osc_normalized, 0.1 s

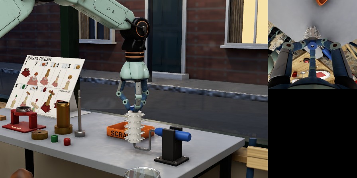R 550 -222 154, 0 0 -100, 19 -98 0, 23, tips 0 -19 146, 17 9 146, -16 10 146. Base. Camera -563 -803 403, 88 46 -15, 46 -89 0

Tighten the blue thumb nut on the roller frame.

[0.000, 0.000, 0.000, 0.010, 0.010, -0.293, 0.89, 0.000, 0.000, 0.000, 0.000, 0.000, 0.000, 0.000, 0.000, 0.000, 0.000, 0.000, 0.000]
